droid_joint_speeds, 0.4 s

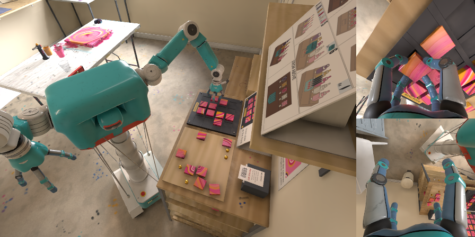R joints 99 69 -49 109 123 -115 -16, 342 -242 1268, 0 1 -100, 0 100 1, 126, tips 0 -73 123, 72 0 123, 0 72 123, -72 0 123. L joints 60 126 -117 103 -62 36 5, 134 676 897, 5 0 -100, 81 59 4, 45, tips 0 29 123, 30 0 123, 0 -30 123, -29 0 123. Torso joints 487. Base. Camera 775 -26 1781, -55 33 -76, 56 83 -4

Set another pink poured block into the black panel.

[0.00, 0.00, 0.00, 0.00, 0.00, 0.00, 0.00, 0.00, 0.000, 0.000, 0.000, 0.000, 0.000, 0.000, 0.000, 0.000, 0.000, 0.000, 0.000, 0.000, 0.00, -0.02, -0.02, -0.01, 0.01, -0.02, 0.00, 0.76, 0.000, 0.000, 0.000, 0.000, 0.000, 0.000, 0.000, 0.000, 0.000, 0.000, 0.000, 0.000, 0.000, 0.000, 0.000, 0.000]
